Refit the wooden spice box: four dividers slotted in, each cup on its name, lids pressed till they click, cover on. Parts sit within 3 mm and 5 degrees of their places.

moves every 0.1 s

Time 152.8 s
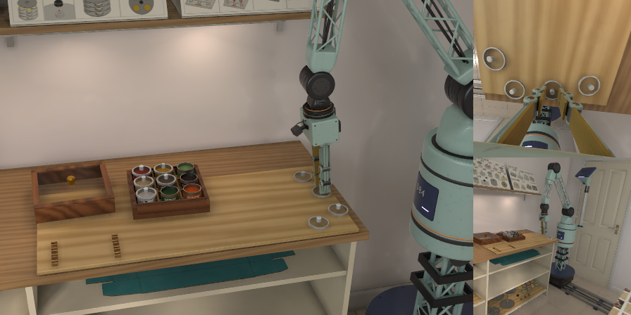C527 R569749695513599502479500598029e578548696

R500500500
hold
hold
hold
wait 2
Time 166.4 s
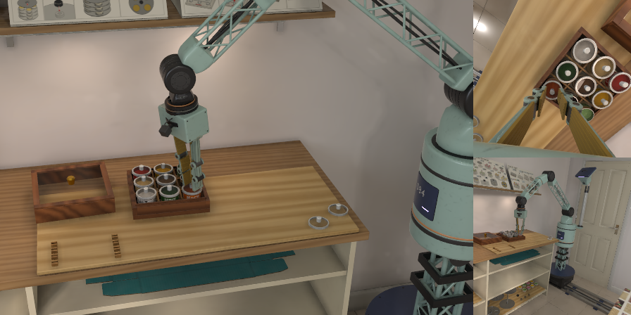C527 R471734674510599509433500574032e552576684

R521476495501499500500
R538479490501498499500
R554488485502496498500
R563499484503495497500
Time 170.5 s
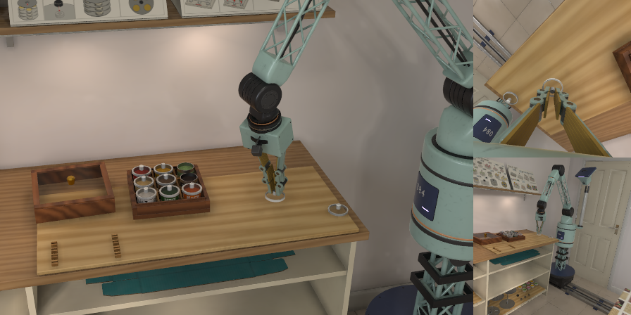C527 R531737669518595524416502555012e574557672

R439491535
R439491536
R440490535
R439491535
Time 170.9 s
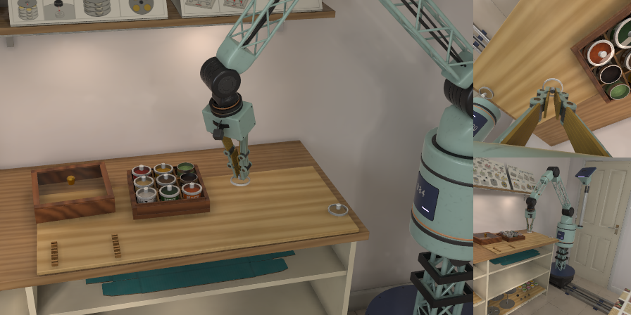C527 R503732685519595524417503555012e564563683

R439491534
R439491534
R441492534
R447495531
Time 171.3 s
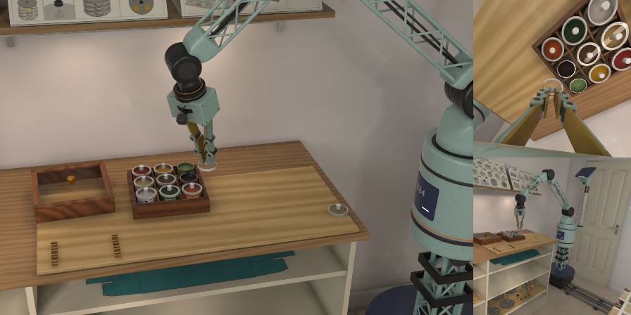C527 R478727699519595524417502555012e554573691

R456499525
R470503517
R483506509
R493505504
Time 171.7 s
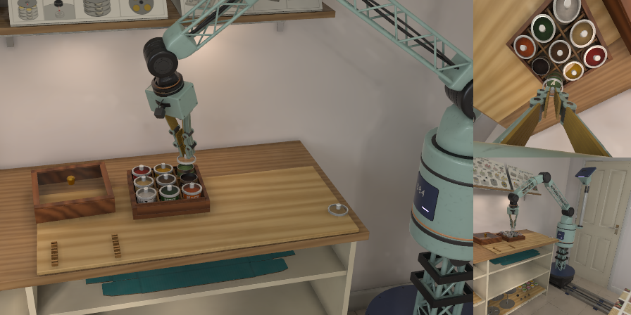C527 R465727706518595524417502555012e547581696

hold
hold
hold
hold
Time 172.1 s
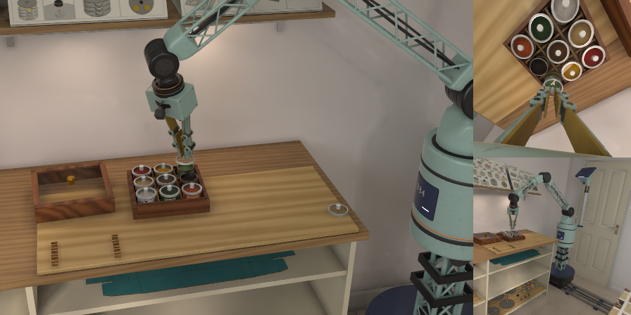C527 R464728707516595525416500555012e547581695

R499507500
R499512500
R499514500
R500510499
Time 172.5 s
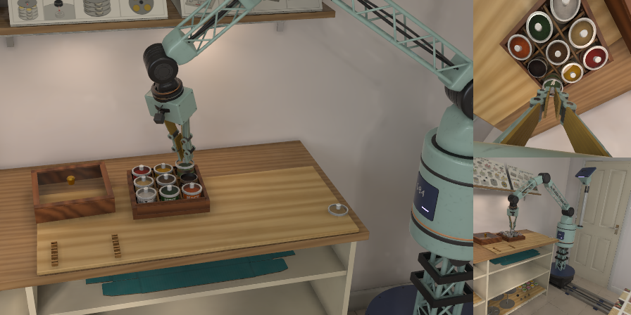C527 R464732707517595525416500555012e545583695

R500509499
R501509500
R501509500
R501510501
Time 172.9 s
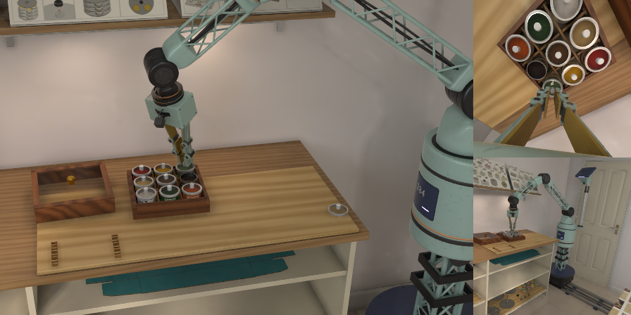C527 R464734707517595525416500555012e544584695

R499508500
R499507500
hold
hold
R499503500
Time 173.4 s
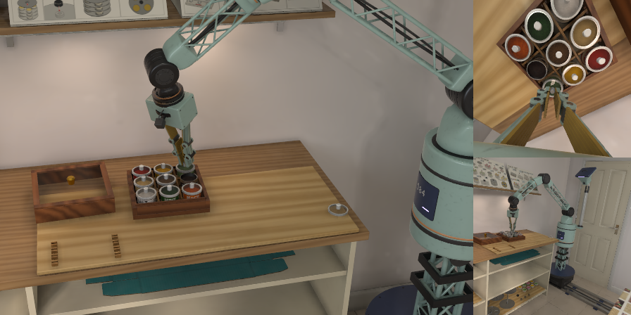C527 R464735707517595525416500555012e544585695

R499500500500500500520
R499499500
hold
hold
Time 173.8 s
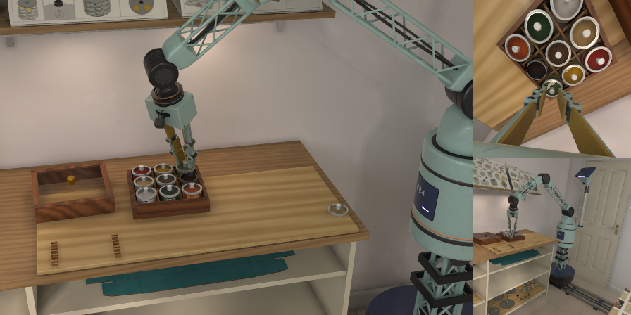C527 R464735707517595525416500554032e544584695

hold
hold
R501492500
R505484498
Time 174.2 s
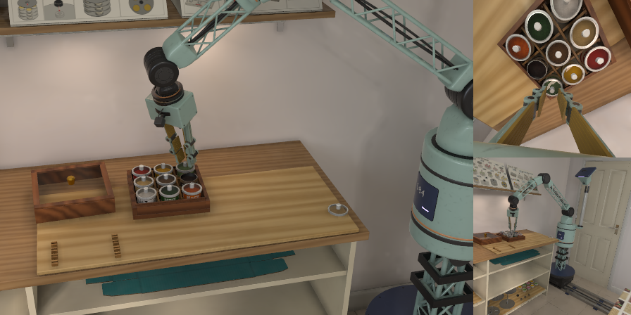C527 R464733707517595525416500555032e545584695

R520476493
R536477488499502501500
R552485483499503501500
R560497479499503500500
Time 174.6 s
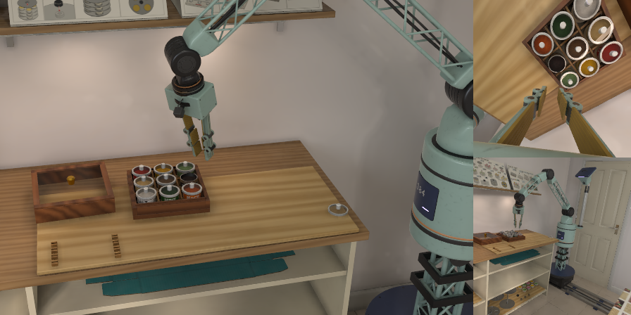C527 R480726702515596524418498557032e556570693

R564506477498504500500
R564507478498505500500
R565506478497505499500
R565507477497506499500
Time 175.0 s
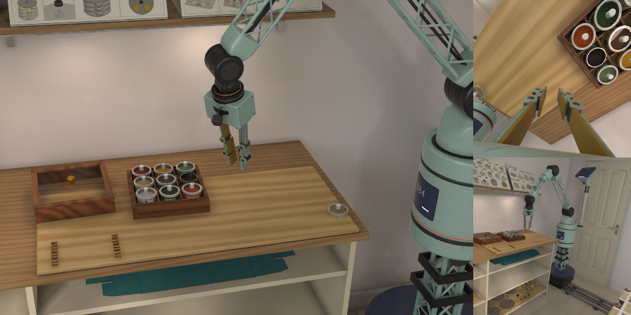C527 R507729692513597521421497561032e569557689

R565507478497506499500
R565507478497506499500
R564508478497506499500
R565507478497506499500
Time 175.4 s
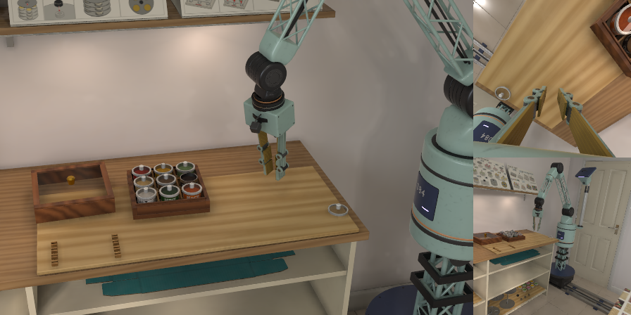C527 R531731685512597518425497567032e580549684

R565508478496505499500
R564508478496505499500
R564508479497505499500
R563508479497504498500
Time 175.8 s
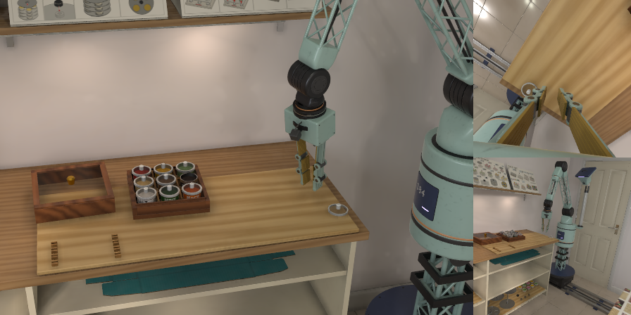C527 R557735676511598515430497572032e591542679

R556509481498503498500
R544509485498502498500
R530510490498502498500
R517510495
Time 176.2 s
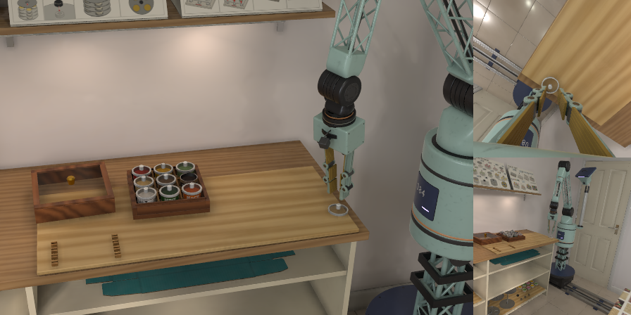C527 R577738670511599513433498574032e596541672

R507507499
hold
R500500500
hold
